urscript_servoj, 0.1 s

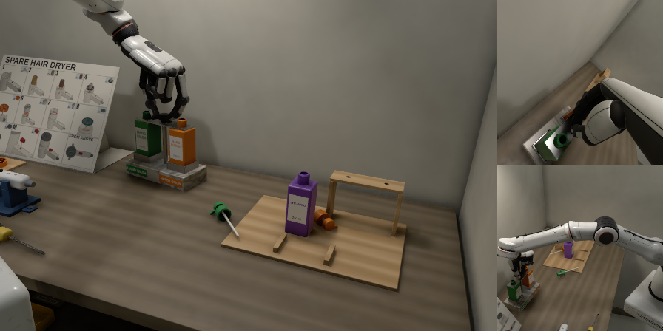R joints -41 56 50 -66 98 76, 697 373 999, -1 1 -100, 55 -84 -1, 20, tips 20 45 177, 34 86 178, 9 87 179, -14 61 79, -31 59 72. Torso joints 583. Base. Camera 61 -552 1306, 67 65 -37, 71 -71 4
servoj([-0.7106, 0.9738, 0.8796, -1.1598, 1.7048, 1.3244])
rq_move(218)
set_thumb([0.020, 0.045, 0.177])
set_index([0.034, 0.086, 0.178])
set_middle([0.009, 0.087, 0.179])
set_ring([-0.014, 0.061, 0.079])
set_little([-0.031, 0.059, 0.072])
set_torso([0.583])
set_base([0.000, 0.000, 0.0000])

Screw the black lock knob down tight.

servoj([-0.7042, 0.8482, 1.0906, -1.0968, 1.4371, 1.2986])
rq_move(214)
set_index([0.034, 0.088, 0.178])
set_little([-0.030, 0.059, 0.072])
set_base([0.000, 0.000, -0.0002])
